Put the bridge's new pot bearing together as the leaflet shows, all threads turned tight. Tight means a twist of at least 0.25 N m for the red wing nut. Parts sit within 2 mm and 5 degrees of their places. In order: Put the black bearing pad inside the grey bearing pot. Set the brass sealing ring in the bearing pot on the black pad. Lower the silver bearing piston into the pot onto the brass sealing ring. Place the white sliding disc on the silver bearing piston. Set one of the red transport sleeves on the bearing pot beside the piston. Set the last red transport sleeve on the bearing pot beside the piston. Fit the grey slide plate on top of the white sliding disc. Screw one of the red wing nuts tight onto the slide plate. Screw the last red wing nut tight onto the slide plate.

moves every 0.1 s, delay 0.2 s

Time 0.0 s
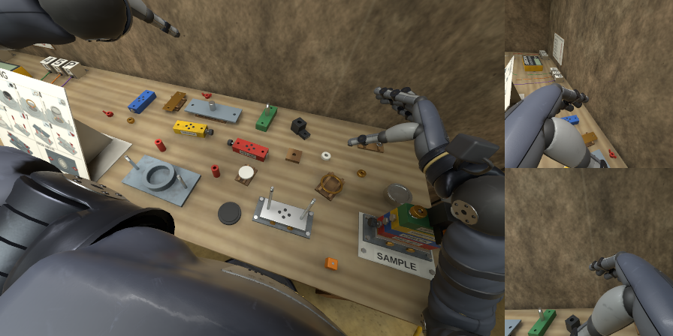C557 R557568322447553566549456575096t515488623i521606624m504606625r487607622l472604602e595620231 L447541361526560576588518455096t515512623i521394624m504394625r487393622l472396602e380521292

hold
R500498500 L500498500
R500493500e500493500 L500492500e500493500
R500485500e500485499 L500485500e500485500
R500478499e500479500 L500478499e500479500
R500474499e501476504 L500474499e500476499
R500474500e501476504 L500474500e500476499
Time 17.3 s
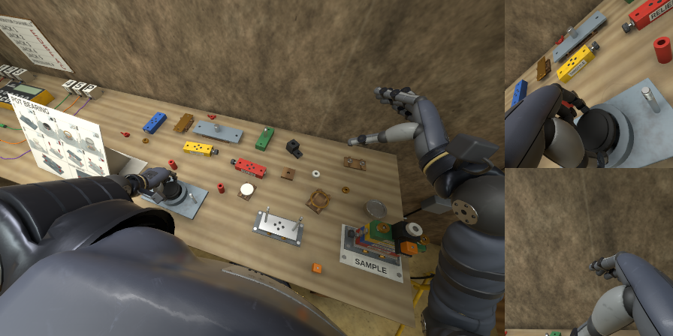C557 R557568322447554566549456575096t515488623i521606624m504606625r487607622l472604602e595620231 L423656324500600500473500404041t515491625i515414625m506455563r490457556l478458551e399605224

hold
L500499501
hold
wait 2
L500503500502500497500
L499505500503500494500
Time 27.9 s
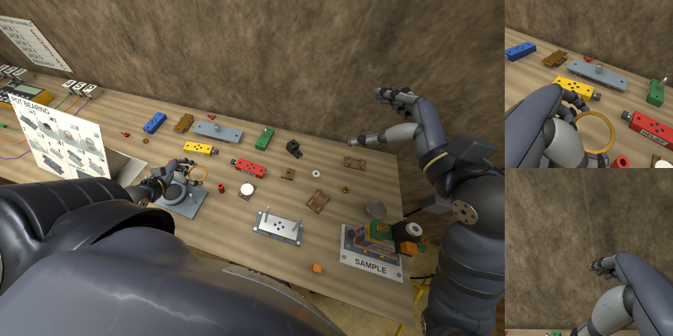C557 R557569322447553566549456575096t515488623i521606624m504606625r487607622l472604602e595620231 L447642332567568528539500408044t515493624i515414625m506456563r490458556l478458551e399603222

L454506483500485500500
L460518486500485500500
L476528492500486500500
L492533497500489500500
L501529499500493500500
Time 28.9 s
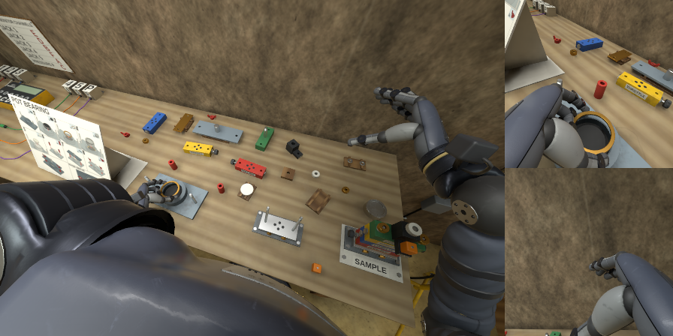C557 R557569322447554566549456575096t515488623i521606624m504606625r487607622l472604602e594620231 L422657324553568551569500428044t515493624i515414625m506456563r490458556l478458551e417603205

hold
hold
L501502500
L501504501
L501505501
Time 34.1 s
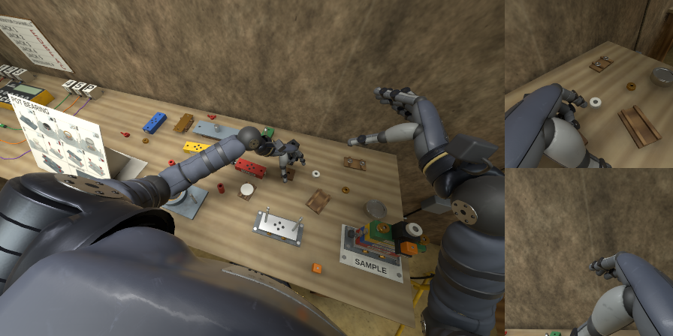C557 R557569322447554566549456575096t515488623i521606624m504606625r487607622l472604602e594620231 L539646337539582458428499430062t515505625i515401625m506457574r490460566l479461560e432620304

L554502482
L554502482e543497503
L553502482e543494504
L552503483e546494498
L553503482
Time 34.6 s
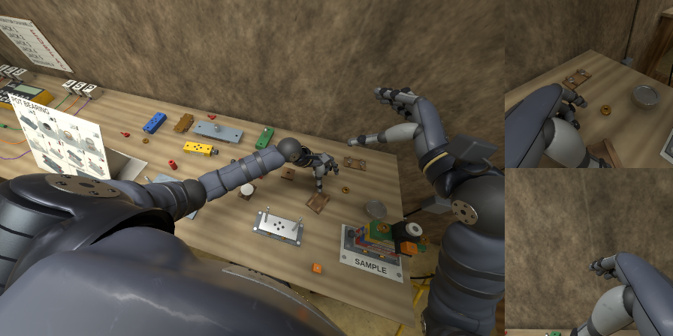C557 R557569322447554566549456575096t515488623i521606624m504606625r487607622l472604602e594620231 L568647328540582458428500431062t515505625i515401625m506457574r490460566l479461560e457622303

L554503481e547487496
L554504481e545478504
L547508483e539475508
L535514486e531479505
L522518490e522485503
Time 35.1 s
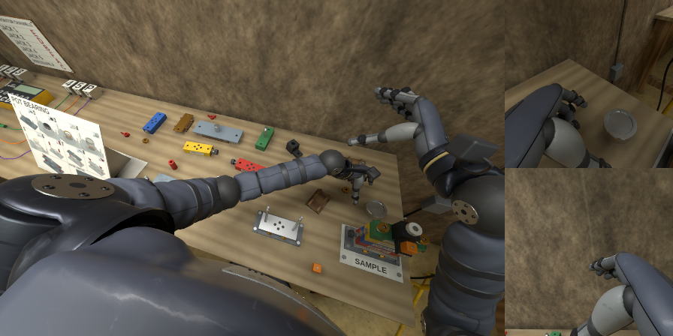C557 R557569322447553566549456575096t515488623i521606624m504606625r487607622l472604602e594620231 L597649318540582459428500431062t515505625i515401625m506457574r490460566l479461560e481616303

L511517494e513490502
L504512497e506494502
L501506498
hold
hold
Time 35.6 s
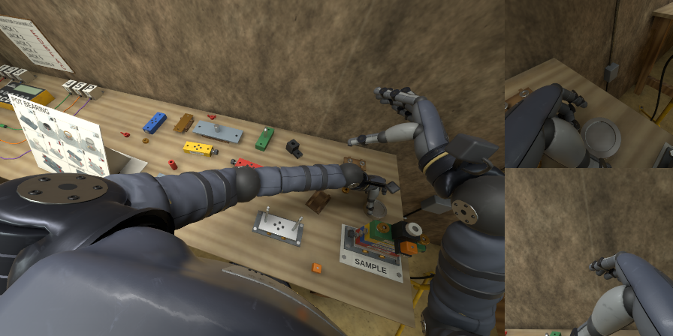C557 R557569322447553566549456575096t515488623i521606624m504606625r487607622l472604602e594620231 L608657313540582459428500431062t515505625i515401625m506457574r490460566l479461560e492608305

hold
L501506499t500496500i500505500e503497501
L503512497e506494502
L504515496t500496500i500505500e509493501
L504515496t500496500i500505500e509494499
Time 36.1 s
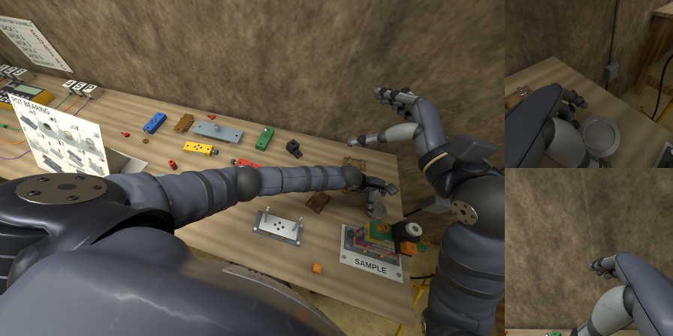C557 R557569322447554566549456575096t515488623i521606624m504606625r487607622l472604602e595620231 L609659313540582459428500430058t515503625i515405625m506457574r490460566l479461560e493607305

L503511497t500496500i500505500e508495499
L502508498t500496500i500505500e506496499
L501504499t500497500i500505500
L500501499500500501500t500497500i500505500
Lt500497500i501500500
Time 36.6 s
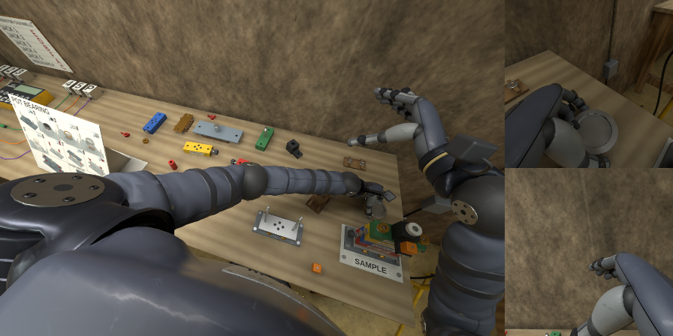C557 R557569322447554566549456575096t515488623i521606624m504606625r487607622l472604602e594620231 L610665311540582459428500430048t515497625i515412625m506457574r490460566l479461560e497604305

Lt500497500i500499500
Lt500497500
Lt500495500i500508500
Lt501483499i501520499m500500497r500499498l500499498
Lt502471497i503531496r500500497l501500497
Lt502468496i503533495m500500497r500500497l501500497
Lt502467495i503533494m500500497r500500497l501500497
Lm500500497r500500497
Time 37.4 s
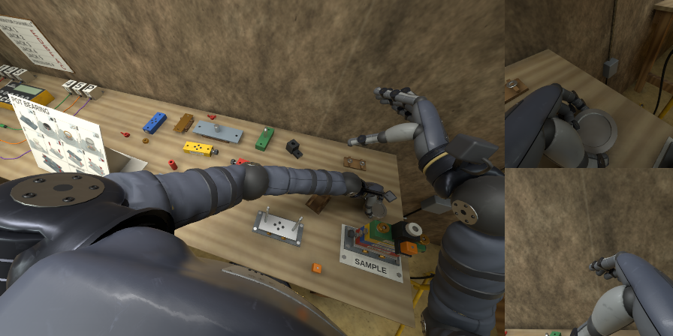C557 R557569322447553566549456575096t515488623i521606624m504606625r487607622l472604602e594620231 L610665311539582459428500430042t515493625i515415625m506456572r490460564l479461558e497604305

Lm500500497r500500497l500500498
Lm500500497r500500497l500500498
hold
Lm500500497r500499498l500499498
Le499506494
hold
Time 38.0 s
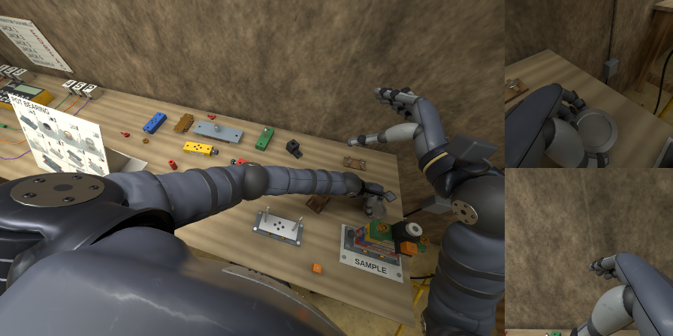C557 R557569322447554566549456575096t515488623i521606624m504606625r487607622l472604602e594620231 L610665311539582459428500430042t515492625i515415625m506456566r490460559l479461554e497604305

L500492499m500499498r499499498l500499499
L500479499500499500500e493504502
L497464502499496499500
L489454507500492499500r500498499l500499499
L475457516500490500500
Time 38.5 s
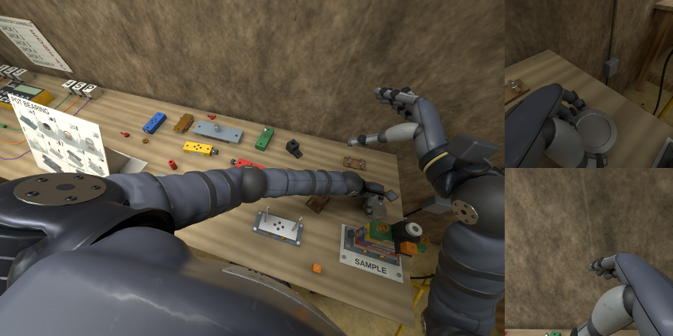C557 R557569322447553566549457575096t515488623i521606624m504606625r487607622l472604602e594620231 L610663311539583459429499430042t513492625i515415625m506456563r490459557l478459552e495606303

L463470524500489499500
L455485530500489499500
L452494531500489500500e456511512
L453496530500489500500t506468495e458508510
L453497530500489500500e459506507
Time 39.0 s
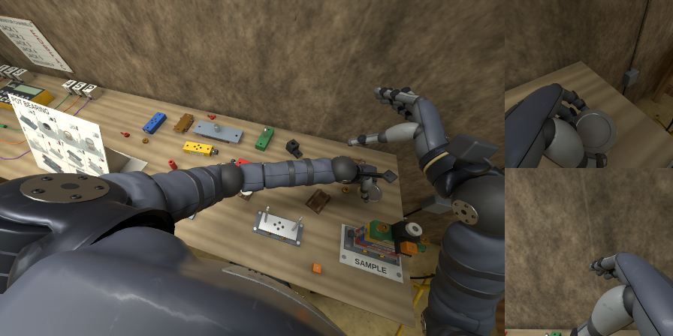C557 R557569322447553566549456575096t515488623i521606624m504606625r487607622l472604602e594620231 L596647321547582467442500418042t513492625i515415625m506455563r490457556l478458551e479612310

L453498529500489500500e460505505
L453497530500489500500e460503504
L453498530500490500500e462502503
L454497531500490500500e462500502
L454498530500489500500e464498501
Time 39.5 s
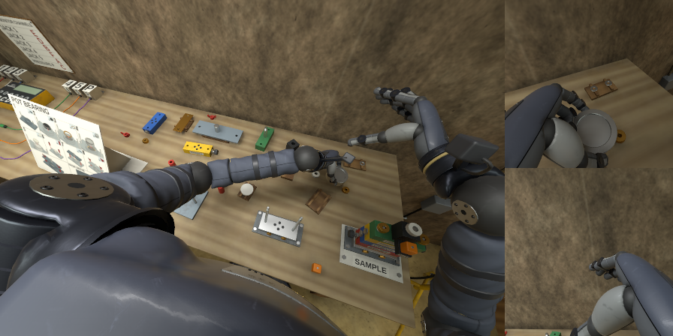C557 R557569322447553566549457575096t515488623i521606624m504606625r487607622l472604602e594620231 L572646337552582477461500408042t514492625i515415625m506455563r490457556l478458551e457615313

L453497530500489500500e464496500
L452497529500489500500e465495499
L452497528500489500500e465495498
L451498524500489500500e465494496
L449498520500489500500e463493494
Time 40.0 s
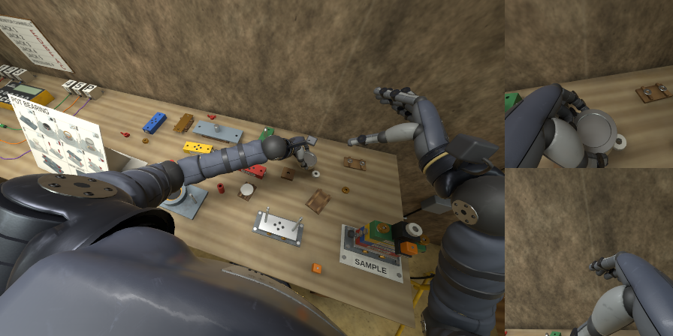C557 R557569322447553566549456575096t515488623i521606624m504606625r487607622l472604602e594620230 L545646355556582489482499402042t514492625i515415625m506455563r490457556l478458551e434614312

L446497514500489500500e461491490
L445497508500488500500e459490487
L444497501500488500500e458488484
L444498494500489500500e457487481
L445497489501489500500e457484478
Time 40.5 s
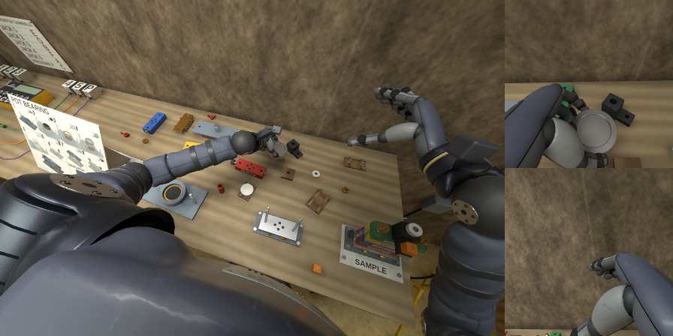C557 R557569322447554566549456575096t515488623i521606624m504606625r487607622l472604602e594620230 L520646364557582500501499400042t514492625i515415625m506455563r490457556l478458551e417611308

L447497483500489500500e459481477
L449497479500489500500e460477476
L449498475500489500500e462474475
L449498474500489501500e463469476
L449499474500489501500e466463479
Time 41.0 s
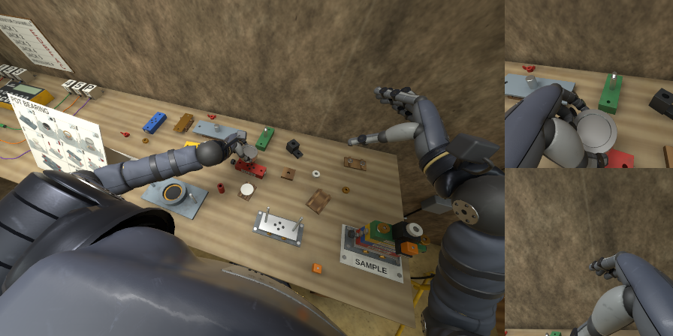C557 R557568322447554566549457575096t515488623i521606624m504606625r487607622l472604602e595620231 L491645358556582512521499402042t514492625i515415625m506455563r490457556l478458551e395602296

L450498474500489500500e469456483
L450498473500489500500e473450488
L455498476500490500500e481452495
L464499482500492501500e488459501
L471499486500493501500e494462510
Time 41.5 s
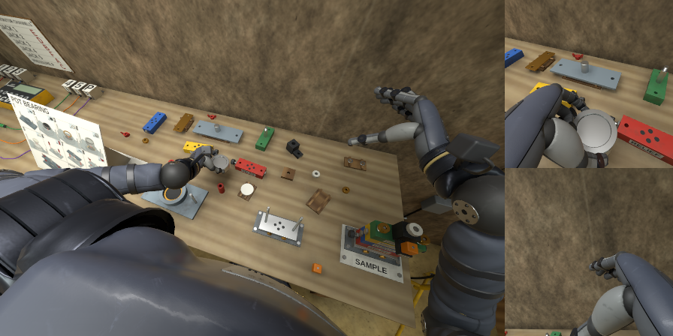C557 R557568322447554566549456575096t515488623i521606624m504606625r487607622l472604602e595620231 L464645345552582523540499408042t514492625i515415625m506455563r490457556l478458551e377581285

L474499487500493500500e494469504
L475499485500494500500e490492471
L473498485500494500500e489517429
L469497485500493501500e497532403
L468497483501493500500e511535394
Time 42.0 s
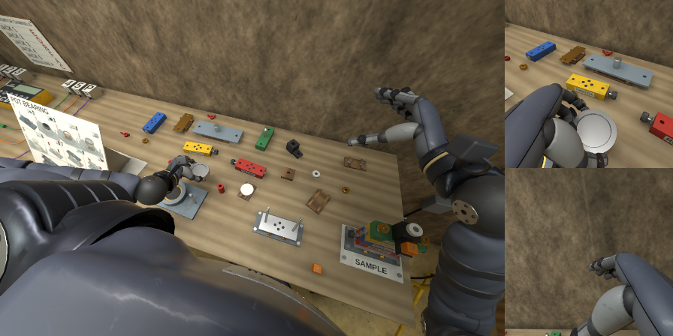C557 R557569322447554566549457575096t515488623i521606624m504606625r487607622l472604602e594620230 L449645336549582529551499414042t514492625i515415625m506455563r490457556l478458551e372565281

L467498482501493500500e527533396
L466498482500492500500e539528406
L468501483501492500500e540520427
L472508484501492500500e533513451
L479514488500493500500e525512471
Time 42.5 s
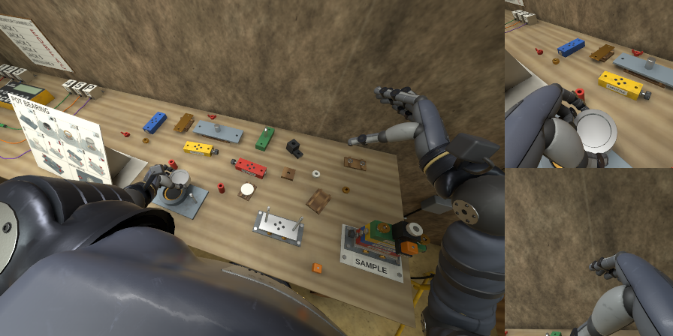C557 R557569322447554566549456575096t515488623i521606624m504606625r487607622l472604602e595620231 L429646328544582535564499423042t514492625i515415625m506455563r490457556l478458551e384584224

L489515494500496500500e519513485
L498512498e512511494
Le505505499
L501499499
hold
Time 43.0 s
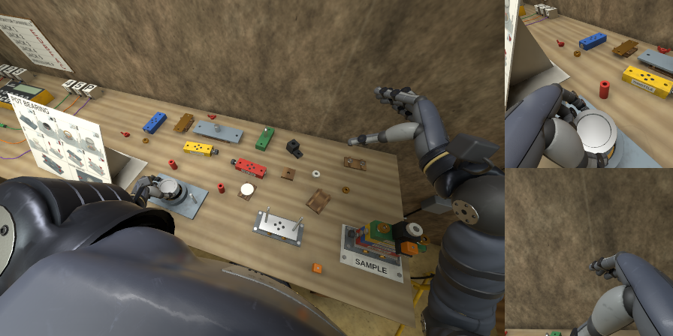C557 R557568322447554566549456575096t515488623i521606624m504606625r487607622l472604602e595620231 L422652324541582539569500428042t514492625i515415625m506455563r490457556l478458551e393589215

L500498499500499500500
hold
hold
L500498500
L500500500
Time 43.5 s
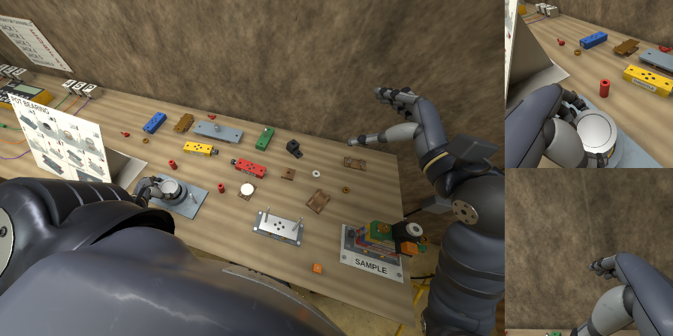C557 R557569322447554566549456575096t515488623i521606624m504606625r487607622l472604602e595620231 L422653324541582539570500429042t514492625i515415625m506455563r490457556l478458551e393590215

L501502500
L501504499
L500504499
L500504499t505467495
L500503499
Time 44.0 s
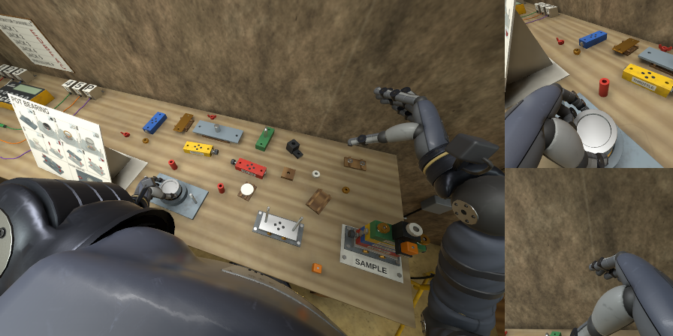C557 R557569322447554566549456575096t515488623i521606624m504606625r487607622l472604602e595620231 L423655324541582539570500428042t514492625i515415625m506455563r490457556l478458551e394591215

L500503499
L500503499e500501501
L500504499e500501501
L500503499e501501501
L500501499e501501500
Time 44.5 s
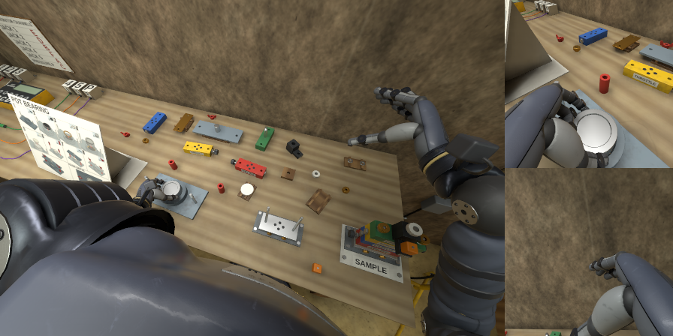C557 R557569322447554566549456575096t515488623i521606624m504606625r487607622l472604602e595620231 L423658324541582539570500429042t515492625i515415625m506455563r490457556l478458551e395593215

Le500500500
L500500499500500500500
hold
L500498500
hold
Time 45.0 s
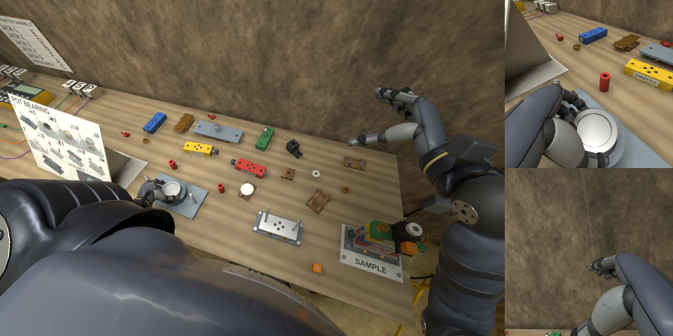C557 R557569322447554566549456575096t515488623i521606624m504606625r487607622l472604602e595620231 L422659324541582540570500428042t516492625i515415625m506455563r490457556l478458551e395593215

L500498500
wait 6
L500500500t501483499i501517499
Lt501500500i500500501
Lt500501500i500498500
Lt500502500i500498500
Lt500503500i500497500
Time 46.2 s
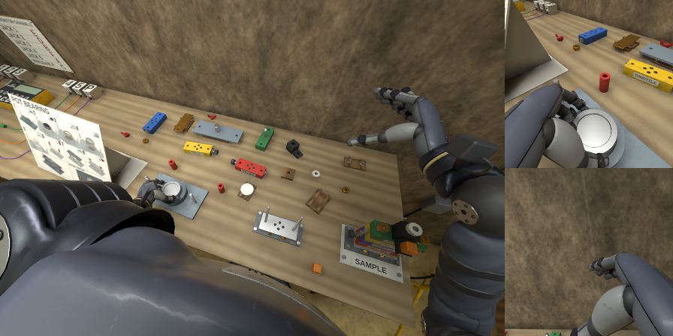C557 R557569322447553566549456575096t515488623i521606624m504606625r487607622l472604602e595620231 L422659325541582540570500428045t515494625i514413626m506455563r490457556l478458551e395593216

Lt500507500i500492500m500501503r500501502l500501501
L500500499t500507500m500501506r500503503l501503503
Lt500504500m500500507r500502506l500501504
Li501499500m500500506r500501504l500501503
Lm500500505l500499504
L498494498m500500504r500500502l501501504
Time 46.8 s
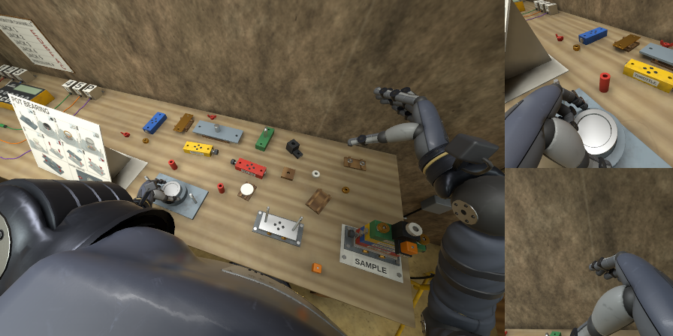C557 R557569322447554566549456575096t515488623i521606624m504606625r487607622l472604602e594620231 L422659324541582540570500428057t515502625i514405626m506456568r490460559l478460554e395593216

L495484495r500500502l501501504
L500478500500502500500r500500502
L514479511501504499500r500500502
L527485523501506499500r500500502e487510528
L535493531501506499500r500500502e490523539
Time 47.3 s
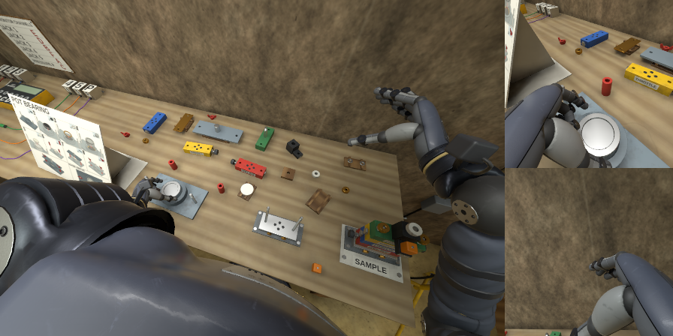C557 R557569322447553566549456575096t515488623i521606624m504606625r487607622l472604602e594620231 L422653324541582539569500428057t515502625i515405626m506456574r490460563l479461559e393589215

L539499535500506499500e495530545
L540500535500506499500e500531547
L542500529501506499500e505528543
L545500521501506499500
L547500507501506499500
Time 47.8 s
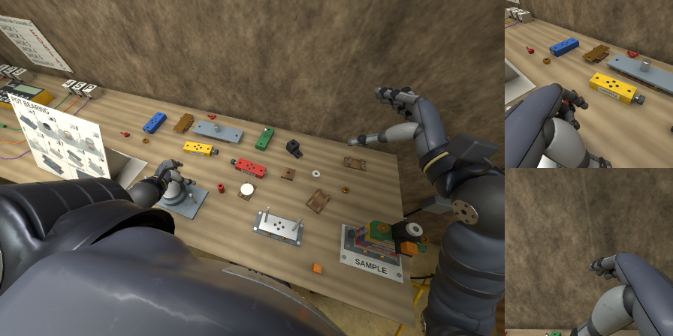C557 R557569322447554566549456575096t515488623i521606624m504606625r487607622l472604602e595620231 L442649340547581535560500420057t515502625i515405626m506456574r490460566l479461559e390603239

L547500491501506499500
L546500479501506498500e519517495
L544499473501506498500
L543500472501507499500
L544501472500507499500e522512487
